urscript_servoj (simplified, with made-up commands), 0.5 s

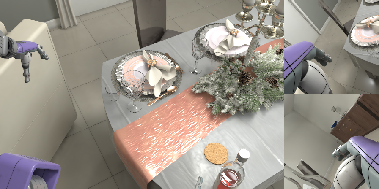R joints -33 42 55 117 149 50 11, 285 -697 937, 89 -46 0, -46 -89 0, 96, tips 15 -12 123, 21 106 124, 4 106 125, -13 107 122. L joints 140 16 -61 103 73 -115 78, 479 -12 1122, 0 0 -100, -100 0 0, 96, tips 15 12 123, 23 -106 124, 6 -106 125, -10 -41 66. Torso joints 312. Camera -66 -569 1785, 61 19 -77, 28 -96 -1
right: servoj([-0.5763, 0.7298, 0.9618, 2.0359, 2.5993, 0.8790, 0.1926])
right: rq_move(0)
right: set_thumb([0.015, -0.012, 0.123])
right: set_index([0.021, 0.106, 0.124])
right: set_middle([0.004, 0.106, 0.125])
right: set_ring([-0.013, 0.107, 0.122])
left: servoj([2.4395, 0.2820, -1.0698, 1.7940, 1.2800, -2.0117, 1.3585])
left: rq_move(0)
left: set_thumb([0.015, 0.012, 0.123])
left: set_index([0.023, -0.106, 0.124])
left: set_middle([0.006, -0.106, 0.125])
left: set_ring([-0.010, -0.041, 0.066])
set_torso([0.312])

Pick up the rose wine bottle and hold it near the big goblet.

right: servoj([-0.5056, 0.7855, 0.8884, 1.9537, 2.5645, 0.8846, 0.2152])
left: set_middle([0.005, -0.106, 0.125])
left: set_ring([-0.010, -0.040, 0.067])
